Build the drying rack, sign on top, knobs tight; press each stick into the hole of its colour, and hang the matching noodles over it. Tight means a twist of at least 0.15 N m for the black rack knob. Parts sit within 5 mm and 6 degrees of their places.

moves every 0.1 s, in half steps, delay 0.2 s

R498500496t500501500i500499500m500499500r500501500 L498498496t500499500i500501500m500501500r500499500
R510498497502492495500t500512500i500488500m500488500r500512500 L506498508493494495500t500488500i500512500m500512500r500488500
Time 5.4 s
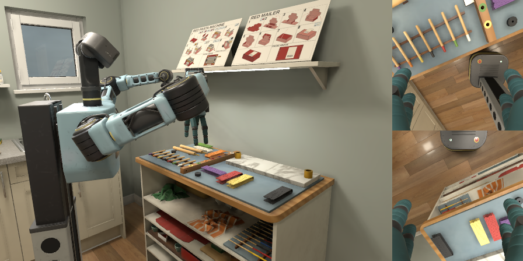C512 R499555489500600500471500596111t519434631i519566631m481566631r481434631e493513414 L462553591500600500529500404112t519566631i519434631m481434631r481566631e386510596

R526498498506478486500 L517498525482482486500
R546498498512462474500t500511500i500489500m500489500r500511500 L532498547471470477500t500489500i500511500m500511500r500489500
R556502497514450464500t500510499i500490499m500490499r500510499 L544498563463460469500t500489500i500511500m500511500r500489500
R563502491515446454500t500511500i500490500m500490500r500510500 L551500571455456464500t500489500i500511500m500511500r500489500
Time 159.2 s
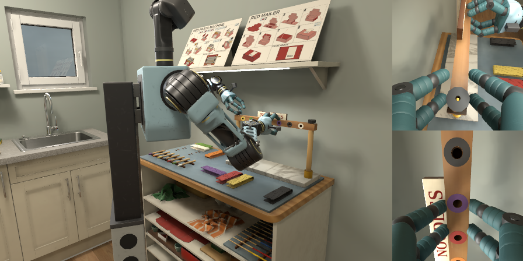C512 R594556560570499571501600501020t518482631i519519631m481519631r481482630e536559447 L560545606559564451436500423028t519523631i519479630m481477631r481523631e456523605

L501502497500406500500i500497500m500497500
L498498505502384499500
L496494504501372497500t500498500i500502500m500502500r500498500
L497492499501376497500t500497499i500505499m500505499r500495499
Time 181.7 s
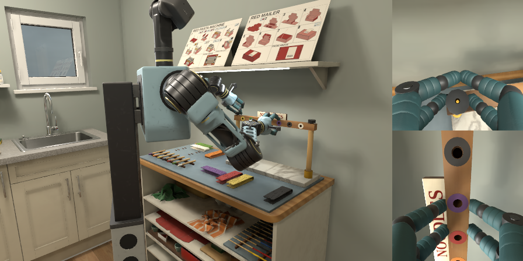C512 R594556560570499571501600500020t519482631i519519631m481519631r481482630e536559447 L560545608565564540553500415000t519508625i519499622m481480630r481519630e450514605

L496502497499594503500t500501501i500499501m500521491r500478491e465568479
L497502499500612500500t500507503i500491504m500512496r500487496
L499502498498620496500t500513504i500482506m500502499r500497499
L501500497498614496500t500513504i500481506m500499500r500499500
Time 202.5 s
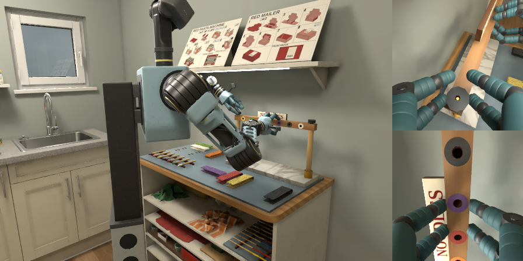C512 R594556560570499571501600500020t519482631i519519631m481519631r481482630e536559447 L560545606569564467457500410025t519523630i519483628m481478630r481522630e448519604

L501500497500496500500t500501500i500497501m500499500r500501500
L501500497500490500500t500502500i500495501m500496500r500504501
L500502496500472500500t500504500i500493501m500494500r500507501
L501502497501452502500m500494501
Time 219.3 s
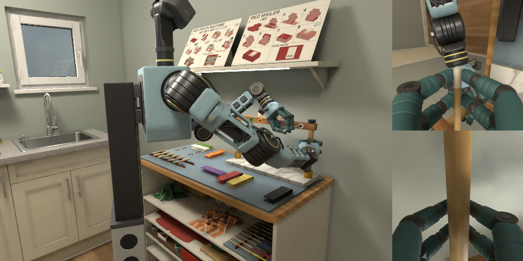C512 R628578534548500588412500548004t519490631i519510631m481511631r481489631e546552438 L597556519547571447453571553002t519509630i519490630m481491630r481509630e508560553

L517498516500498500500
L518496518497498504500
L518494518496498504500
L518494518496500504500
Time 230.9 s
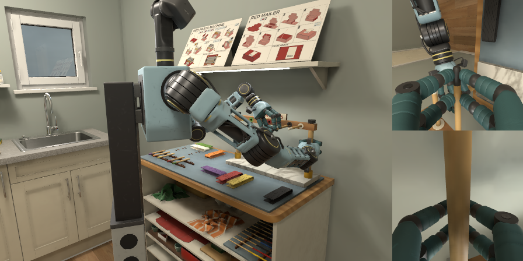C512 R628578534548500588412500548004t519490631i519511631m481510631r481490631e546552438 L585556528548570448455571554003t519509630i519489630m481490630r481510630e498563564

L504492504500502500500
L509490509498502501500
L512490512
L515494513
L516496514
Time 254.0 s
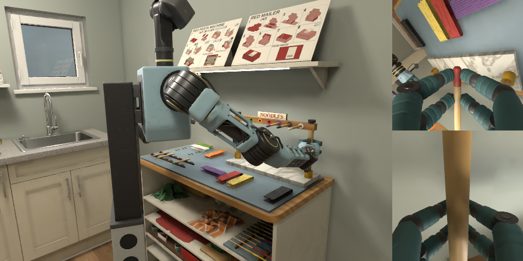C512 R628578534548500588412500548005t519490631i519511631m481510631r481490631e546552439 L532566578559570459488557581004t519509631i519490631m481490631r481510630e440566571

L610462401468492520500e617496538
L601466392471484528500e620494526
L591468390476478532500e622492511
L578474401482476531500
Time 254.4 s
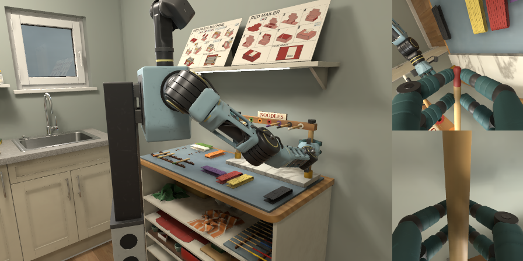C512 R628578534548500588412500548005t519490631i519511631m481510631r481490631e546552438 L552560561553567448478571567004t519509631i519490631m481490631r481510630e460565579

L565480423486476525500
L550488457490482516500
L536492487494490510500
L521496501497496504500
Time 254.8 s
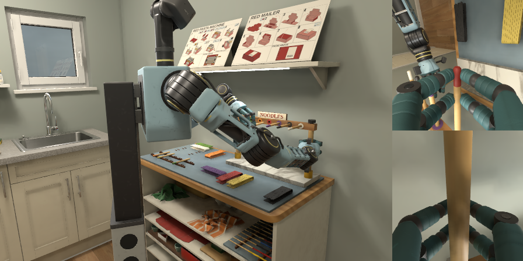C512 R628578534548500588412500548005t519490631i519511631m481510631r481490631e546552438 L564556548549570448458571556004t519509631i519490631m481490631r481510630e476563579

hold
L503498501
L499498498
hold
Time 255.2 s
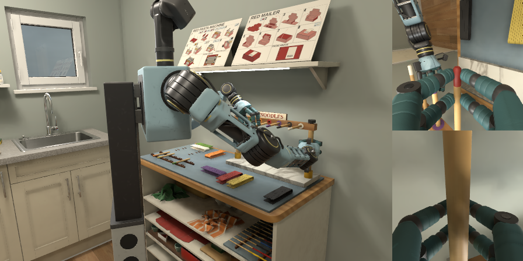C512 R628578534547500588412500547005t519490631i519511631m481510631r481490631e546552438 L567556548548570448455571555004t519509631i519490631m481490631r481510630e479563579

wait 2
L503496501498500501500
L506494504499500503500
L511492508497500504500
L512492510
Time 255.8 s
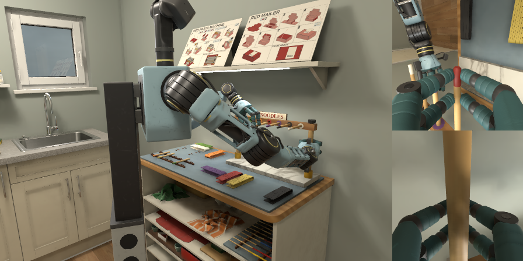C512 R628578534547500588412500547005t519490631i519511631m481510631r481490631e546552438 L568556549548570448455571554004t519509631i519490631m481490631r481510630e480562579

L515494513499500503500
L516496514
L519498515
L519498515
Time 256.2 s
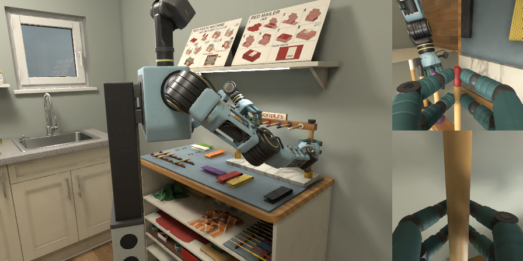C512 R628578534547500588412500547005t519490631i519511631m481510631r481490631e546552438 L571555551547571447454571554004t519509631i519490631m481490631r481510630e483561580

L519494515496500502500
L517492516496500504500
L516492514496498504500
L516496514497498504500
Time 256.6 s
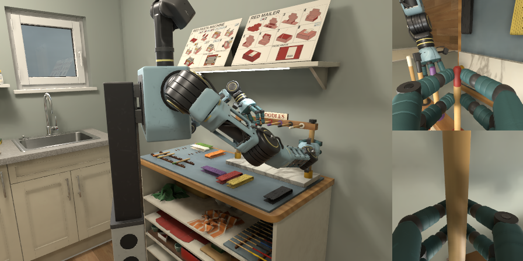C512 R628578534548500588412500548005t519489631i519511631m481510631r481488631e546552438 L574554554545571446453571553004t519509631i519490631m481490631r481510630e486559580

L515498513
L515498513
Rr500503499 L515500513
L512500512
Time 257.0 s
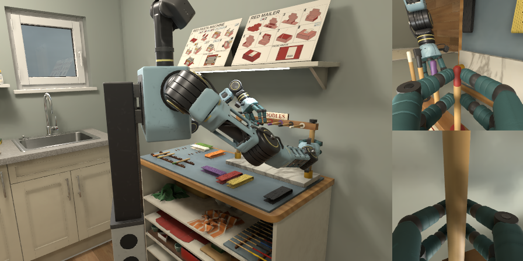C512 R628578533547500588412500547006t519489631i519511631m481511631r481487632e546552439 L577554556544571445451571551004t519509631i519490631m481490631r481510630e489557581

Rr500504499 L502502504
Rt500502499r500505498 L494502496503498496500
Rt500503499r500506498 L487504491504498496500
Rr500506498 L481504485504500496500
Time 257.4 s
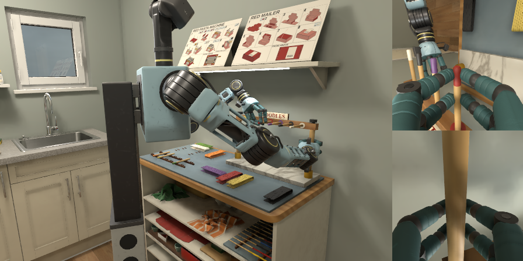C512 R628577533547500588412500547006t519488632i519511631m481511631r481487632e546552439 L577554556545571445452571552004t519509631i519489631m481490631r481510630e489557581

Rr500505498 L482502486
Rt499500500r500503499
Rt500499500r500499500 L493498495
Rr500498501
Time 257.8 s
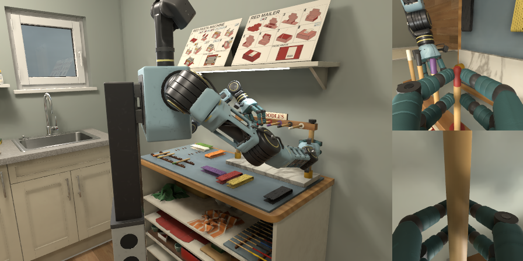C512 R628578534547500588412500547004t519490631i519511631m481511631r481492630e546552438 L575555555546571447453571553004t519509631i519490631m481490631r481510630e486558581

Rr500497501
Lt500486493i500522489m500521489r500480490
Lt500495498i500508497m500508497r500493497
Lt500501500i500499500m500499500r500501500
Lt500503500i500497500m500497500r500503500
Lt500505500i500495500m500495500r500505500
Lt500509500i500492500m500492500r500509500
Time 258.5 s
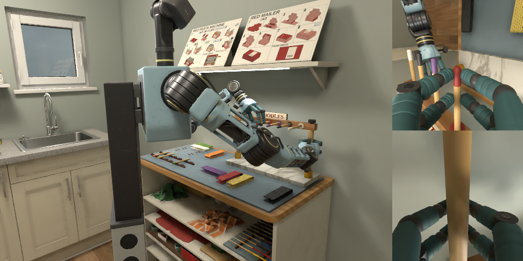C512 R628578534547500588412500547005t519489631i519511631m481510631r481490631e546552438 L575555555546571446453571553007t519511631i519488631m481488631r481511631e486559581

hold
Lt500505500i500496500r500504501
Lt500501500m500498500
hold
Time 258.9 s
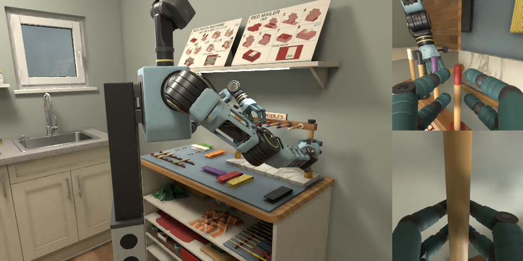C512 R628578534547500588412500547005t519489631i519511631m481510631r481490631e546552438 L575555555546571446453571553022t519519631i519481631m481481631r481519631e486559581

L497498499
L488490508501500497500
L477482520504502496500
L453482541513504491500
L433488558522506487500e441500525
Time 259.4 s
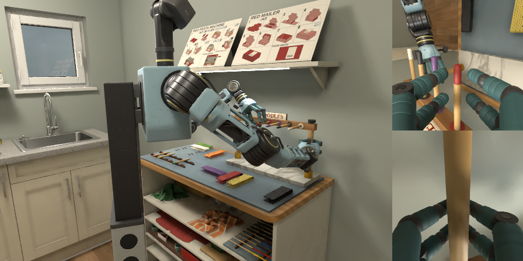C512 R628578534547500588412500547005t519489631i519511631m481510631r481490631e546552438 L574554556547571447453571553023t519519631i519480631m481480631r481519631e485558582

L410502576535510481500e410502526
L395516585544512481500e390504521
L386528590550514484500e380500515
L384534591551512490500e383498502
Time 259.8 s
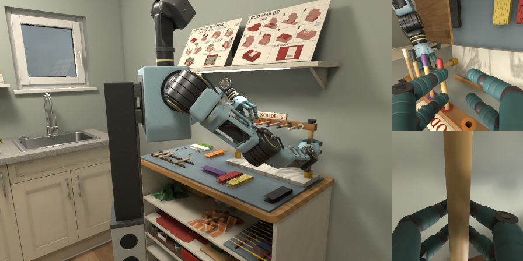C512 R628578534547500588412500547005t519489631i519511631m481510631r481490631e546552438 L562553567551573456462566565023t519519631i519480631m481480631r481519631e470559586

L385538588548512498500e390498490
L384540586545508505500e397500477
L382544583540504509500e405502466
L380546582535500512500
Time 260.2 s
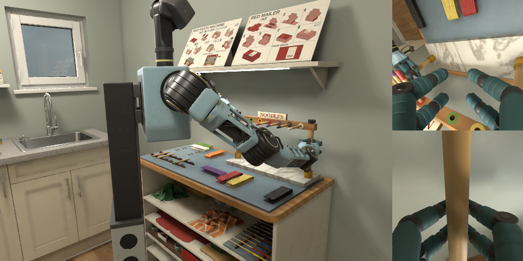C512 R628578534547500588412500547005t519489631i519511631m481510631r481490631e546552438 L542559583553581474471546584023t519519631i519480631m481480631r481519631e450559584

L377550581528496515500e405490460
L378552578523494515500e406482459
L377554576518490518500
L375556573516488519500
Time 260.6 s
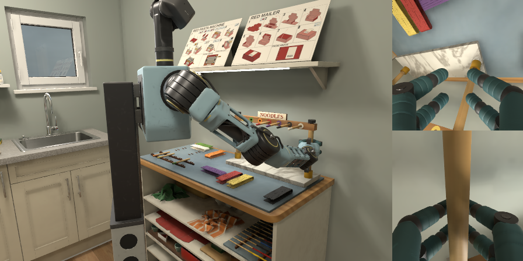C512 R628578534547500588412500547005t519489631i519511631m481510631r481490631e546552439 L521567598548587490468527591023t519519631i519480631m481480631r481519631e433559576

L374556571512488521500
L374558566511488522500
L373560563507488523500
L372562561505486524500
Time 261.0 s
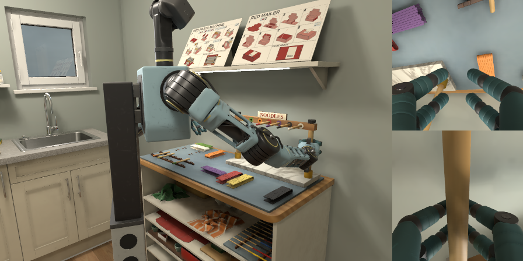C512 R628578534547500588412500547005t519489631i519511631m481510631r481490631e546552439 L500577611539592501461516591023t519519631i519480631m481480631r481519631e422557567

L370562557502484526500
L368562554502482526500
L366562550499482525500e484492481
L365564547496480524500e489494487
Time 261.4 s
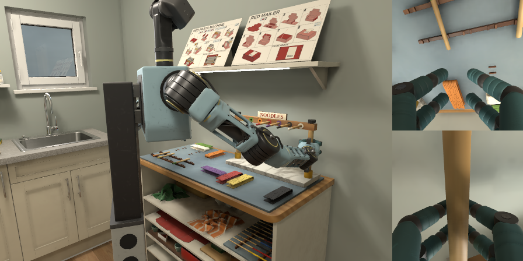C512 R628578534547500588412500547005t519489631i519511631m481510631r481490631e546552439 L478588622526596505452509587023t519519631i519480631m481480631r481519631e416554562

L365564542493480526500e492492497
L367562539491478527500
L382554532492480524500
L401544524493484521500
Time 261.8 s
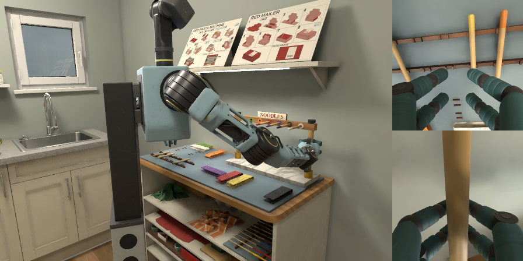C512 R628578534547500588412500547005t519489631i519511631m481510631r481490631e546552439 L455599631512599504442504581023t519519631i519480631m481480631r481519631e414553561

L436528514495490513500
L467514505497494508500
hold
hold
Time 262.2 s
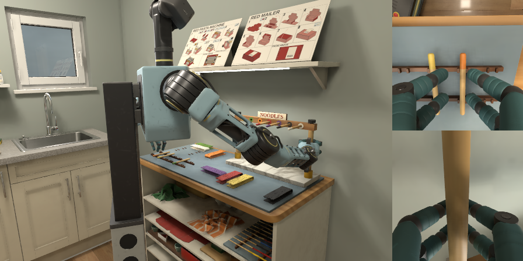C512 R628578534547500588412500547005t519489631i519511631m481510631r481490631e546552439 L439606635501600500435501576023t519519631i519480631m481480631r481519631e413551563

hold
L496508497
L496518497
L496528497
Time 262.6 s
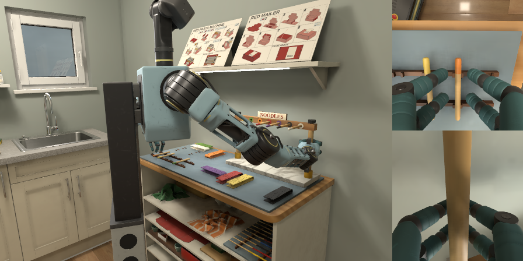C512 R628578534547500588412500547005t519489631i519511631m481510631r481490631e546552439 L438606635500600499434501575023t519519631i519480631m481480631r481519631e413551563

L496532497
L498532496503500501500
L497526495t500495500i500506500m500506500r500494500
L498516496
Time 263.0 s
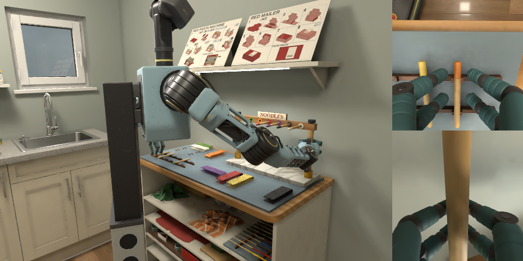C512 R628578534547500588412500547005t519489631i519511631m481510631r481490631e546552439 L438612635500600499434501575023t519519631i519480631m481480631r481519631e414552562

Lt500495500r500494500
Lt500495500i500506500m500506500r500494500
Lt500495500i500506500m500506500r500494500
Lt500495500i500506500m500506500r500494500
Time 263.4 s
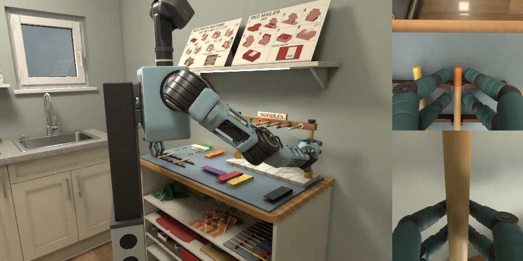C512 R628578534547500588412500547005t519489631i519511631m481510631r481490631e546552439 L438614635500600500434500575012t519514631i519486631m481485631r481514631e414552562

Li500501500m500501500r500499500
Lt500493497i500512495m500512495r500488495
Lt500486493i500522488m500522488r500478488
Lt500482490i500530482m500530482r500470482
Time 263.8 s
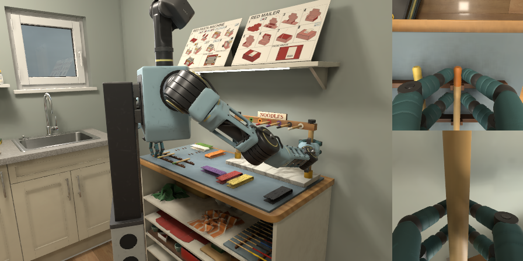C512 R628578534547500588412500547005t519489631i519511631m481510631r481490631e546552439 L438614635500600500434500575007t519511632i519488632m481488632r481511632e414552562

L499496498
L501482497m500528483r500472483
L504464496502502499500i500528483
L524444490504508496500
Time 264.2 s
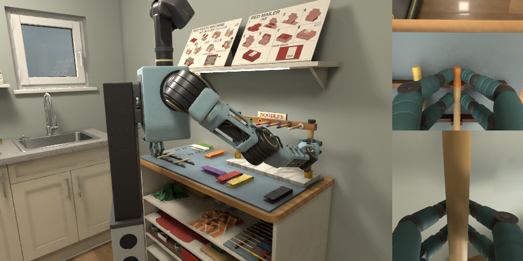C512 R628578534547500588412500547005t519489631i519511631m481510631r481490631e546552439 L438614635500600500434500575004t519509630i519490631m481489631r481509631e414552562

L548432485506516490500
L580426476510524484500
L605424468512530479500
L622424462514532473500
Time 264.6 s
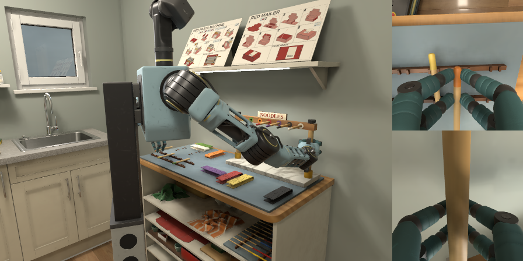C512 R628578534547500588412500547005t519489631i519511631m481510631r481490631e546552439 L445603633504600504440499580004t519509630i519490631m481490631r481509631e412551560

L628424457513532471500
L630426452509528469500
L630428447506524468500
L628430443501520466500
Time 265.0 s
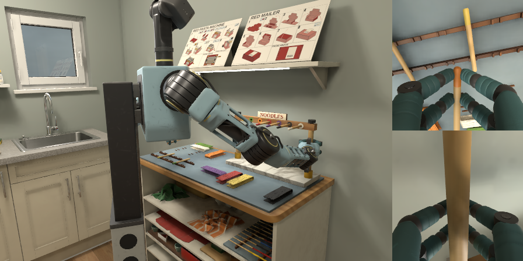C512 R628578534548500588412500548005t519489631i519511631m481510631r481490631e546552439 L468590627521597510456500590004t519509630i519490631m481490631r481509631e414553559

L626432438498518465500
L625434432492514466500e543530519
L624436426488512466500
L621440420481508467500
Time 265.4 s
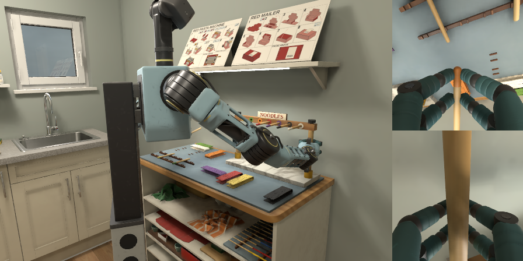C512 R628578534548500588412500548005t519489631i519511631m481510631r481490631e546552439 L491578617540591507467508594004t519509630i519490631m481490631r481509631e419557562

L620444414475506468500
L615448408468504471500
L614452401461502475500
L610456397454500480500
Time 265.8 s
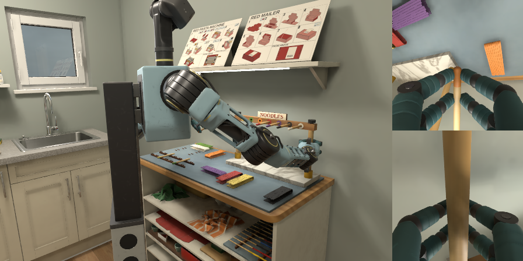C512 R628578534548500588412500548005t519489631i519511631m481510631r481490631e546552439 L512568602556583494473525593004t519509630i519490631m481490631r481509631e428561567

L607460391451500486500
L604466386445498493500
L603470383440498501500
L598474378436498507500e591516522
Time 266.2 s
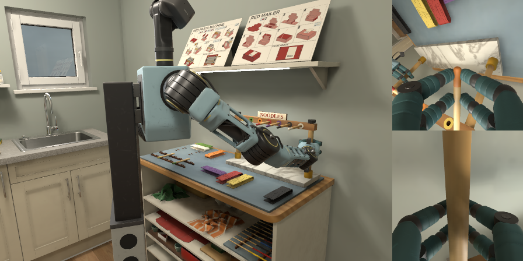C512 R628578534548500588412500548005t519489631i519511631m481510631r481490631e546552439 L532561584563573473476552582004t519509630i519490631m481490631r481509631e439564573

L595478380436498514500e596516513
L587482397442496518500e595514507
L577486422451498518500
L561490457466498512500
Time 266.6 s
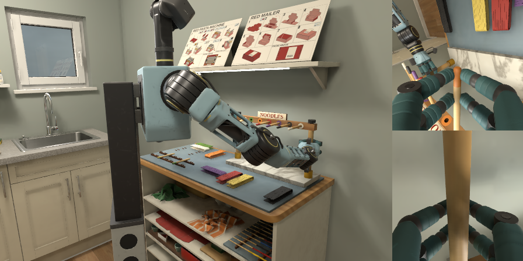C512 R628578534548500588412500548005t519489631i519511631m481510631r481490631e546552439 L549558563559562449470576557004t519509630i519490631m481490631r481509631e455566576

L546494484481498507500
L526496498
hold
L502498499
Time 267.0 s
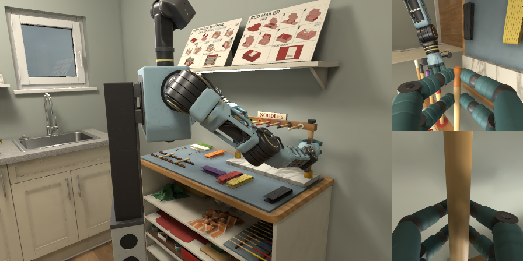C512 R628578534548500588412500548005t519489631i519511631m481510631r481490631e546552438 L558556558556557440464582545004t519509630i519490631m481490631r481509631e464566577

hold
hold
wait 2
L501496502498500501500
L504492504497500504500
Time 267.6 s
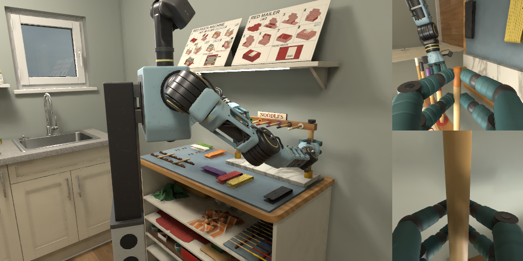C512 R628578534547500588412500547005t519489631i519511631m481510631r481490631e546552438 L558556559556557440464582545004t519509630i519490631m481490631r481509631e465566577

L510492506496500504500
L513492509497498504500
L517496512
L518496514
